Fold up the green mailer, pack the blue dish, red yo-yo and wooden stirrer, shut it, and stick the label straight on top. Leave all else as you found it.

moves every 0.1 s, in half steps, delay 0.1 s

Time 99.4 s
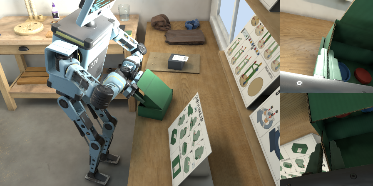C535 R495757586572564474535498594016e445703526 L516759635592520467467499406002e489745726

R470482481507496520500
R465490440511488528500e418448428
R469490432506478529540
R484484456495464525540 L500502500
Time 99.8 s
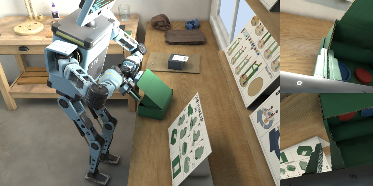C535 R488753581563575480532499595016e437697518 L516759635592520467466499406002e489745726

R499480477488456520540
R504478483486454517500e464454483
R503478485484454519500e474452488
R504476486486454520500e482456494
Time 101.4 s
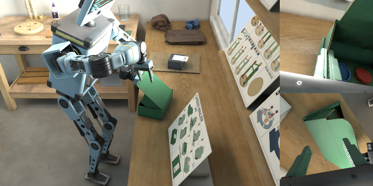C535 R502728596517598498414516548064e450662533 L516759635592520467466499406002e489744726

R529528586494480505500
R492542549496490498500
R476552515498498494500
R483562504
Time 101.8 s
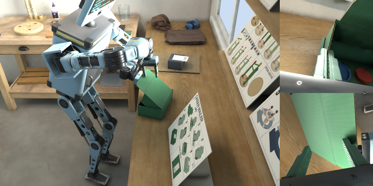C535 R508733614513599495407514535064e462666550 L516759635592520467466499406002e489745726

R497566497500500497500
R513562491499500496500
R518546490e506516508
R512524492497502497500e503506503
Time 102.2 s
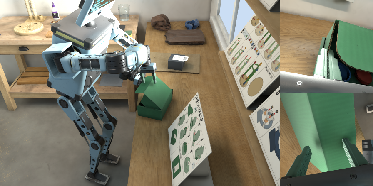C535 R506747615516599494407517534064e464672550 L516760635592520467466499406002e489745726

R499496498498502494500e497494497
R484468503498500491500e492476494
R483458504e490468495
R490478501
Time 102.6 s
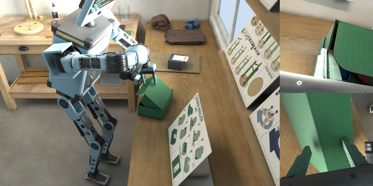C535 R506747615518598493408519534064e464670551 L516760635592520467466499406002e489745726

R499498498499500498500
R502500499
hold
L500502500498500501513
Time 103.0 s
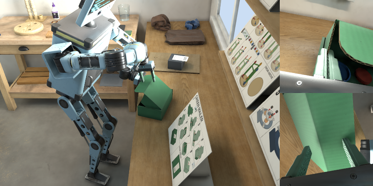C535 R504743615520598492408522534064e463667550 L516759635592521467467499406002e489745726

hold
hold
hold
L493498504
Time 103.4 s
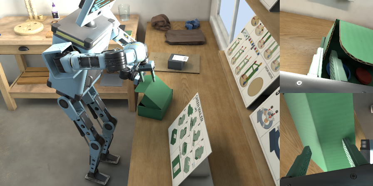C535 R504742615521598492408522534064e463667550 L516760635592521467467498406015e489745726

L469492513
L455490518500504500500
L459490519500510500500
L475494524502518499500e505476546
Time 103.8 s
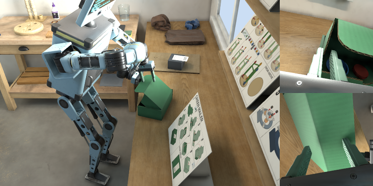C535 R504742615521598492408522534064e463667550 L510758637592521466465498406015e487746728

L497496534500524497500e512448576
L512498542499530498500e508428599
L515500548498532501500e500416605
L522500541502528509500
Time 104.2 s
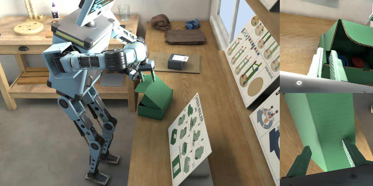C535 R504742615521598492408522534064e463667550 L508757644584520450449499414015e488736743

L541494517507514523500
L554492499513504536500
L556490492515502542500
L556490495515502542500e540430495
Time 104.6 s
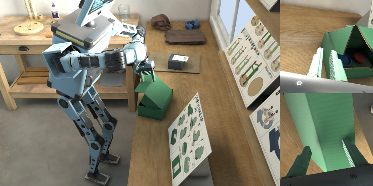C535 R504742615521598492408522534064e463667550 L517756649573536442440493420015e490720755

L554492493515500542485e544426486
L553494489515500542500e542432475
L553496481515500542500e541442468
L553500473515500542500e542452454
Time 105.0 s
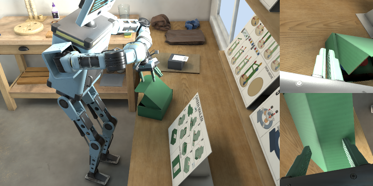C535 R504742615521598492408522534064e463667550 L529754647557562447444482419000e499705752

L554502459515500545500
L555504450515500545500e545478420
L553508445515500545500
L550508442515500545500
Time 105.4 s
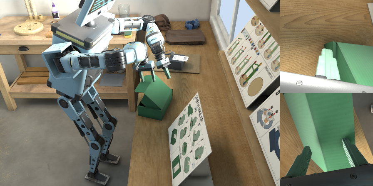C535 R504742615521598492408522534064e463667550 L541754641537580453450474417000e509697739

L531516429514500544500
L510534416514500541500
L489550407513500536500
L471558404510498531500
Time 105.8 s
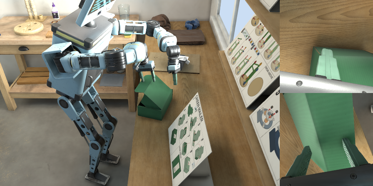C535 R504742615521598492408522534064e463667550 L549757626507592462460468414000e516698713

L466552429507498520500
L473534468
L479524494e499504498
L477522501500500500500
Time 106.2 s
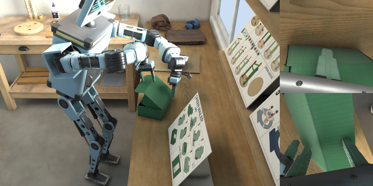C535 R504742615520598492408522534064e463667550 L544768608488594468467466412000e514705693

L484514500
hold
L497504500
hold
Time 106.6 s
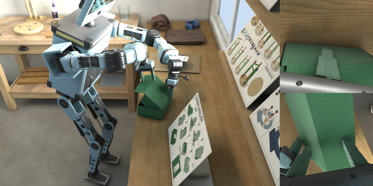C535 R504742615520598492408522534064e463667550 L540772608488594468467466412000e514705694

hold
hold
R501520502496502493500
R503540500495504488500
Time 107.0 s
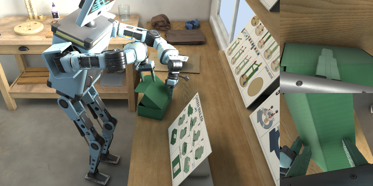C535 R504742615520598492408522534064e463667550 L540772608488594468467466412000e514705694

R512546495498504491500
R523544491500502500500
R529540488505500512500
R528536489509500516495
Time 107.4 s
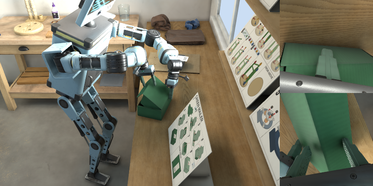C535 R506751614525596490410526535064e465672552 L540772608488594468467466412000e514705694

R516532494
R503530500499500496500
R497530503493500485500
R494530502490500479497
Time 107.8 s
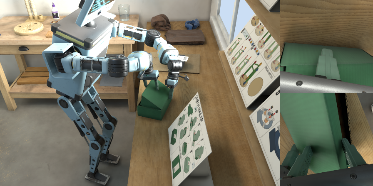C535 R509757613519598493409520536060e465677552 L540772608488594468467466412000e514705694

R498520501494500487500
hold
R500504500
hold
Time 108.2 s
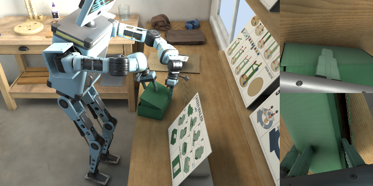C535 R508761614529595488411531535058e466678553 L540772608488594468467466412000e514705694

hold
hold
R500500500500500500500 L500500500
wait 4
R494508502506500513507
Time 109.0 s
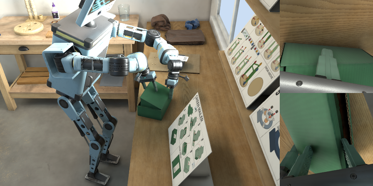C535 R508761614529595488411531535058e466677553 L540772608488594468467466412000e514705694

R490514503512500524513 L503492503
R490518503515500530500 L521454519
R490518503512500529505 L541414542502498499540
R488520505508500522500 L549412573513494494540
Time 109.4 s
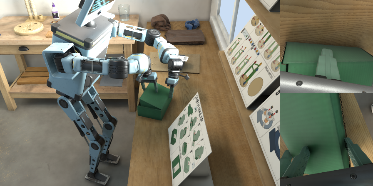C535 R507762614518598493409519536071e466681552 L540770609488594468467466412000e515704695

R488522505506500513500 L543434597526486494540e510440546
R493526504504500507500 L537458602538480489532e507442533
R497516500501498504500 L532476599545476485500e503450516
R500460497501492502500 L529484599550474484500
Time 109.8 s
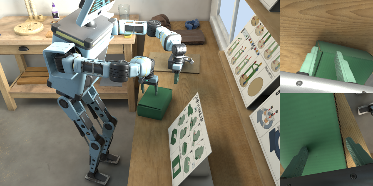C535 R505767615504600499407504537077e466685552 L551752629496599484475483405042e517691705

R503402495500484500460 L531482597550474484500
R509396489500468500460 L529480599551474486500
R512420487500452503466 L528480597551472486500
R516438481500444503500 L528480597550472484500e499476490
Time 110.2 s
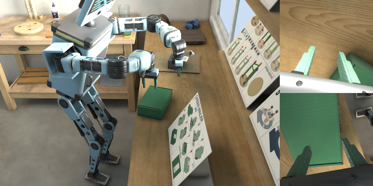C535 R505754614504600499404504527063e464677550 L556748648506599515492516402045e517684706

R516448481498444501500 L528478597550474484500e499478490
R516450481500444500500e492476494 L528474597550474484500e500488487
R515448484500444500500 L526474596550474484500e500496484
R516448481498444501500 L524474596550474484500e499492480
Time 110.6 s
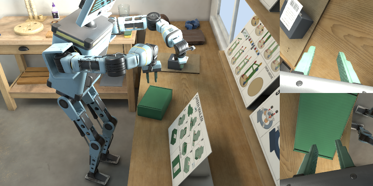C535 R509739610502600500402502481036e463672547 L562743672509583556517554417045e517680704

R516454481498444501500 L522474594550474484500e499494477
R517448483500444500500 L525468591550474484500e498502476
R514450483498444501500 L523474591550474484500e499514474
R516450481498444501500 L520474591550474484500e500516469
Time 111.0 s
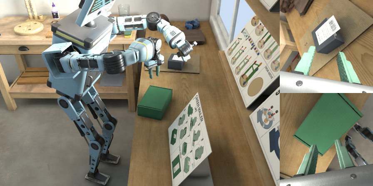C535 R513728606501600500419501442036e461668547 L567736693502556583539576448045e517679700

R516452481500444500500 L519474584545476485500e497518463
R516450481500444500500 L513480549529486491500e498514473
R514452483500448500500
R507474489498468501500
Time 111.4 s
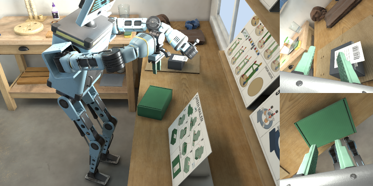C535 R516716602500600500451500413036e461664547 L570731709491528595553583480045e516682694

L502500499
R500500500500498500500
hold
hold
